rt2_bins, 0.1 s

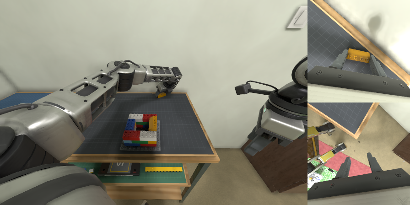R 401 -93 144, 0 0 -100, 98 -19 0, 48. L 650 337 35, 25 49 -84, 88 -47 0, 62. Base. Camera 113 48 405, 67 44 -59, 55 -84 0

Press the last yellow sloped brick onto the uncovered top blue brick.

0 128 128 128 128 128 128 143 128 128 128 128 128 128 133 128 128 128
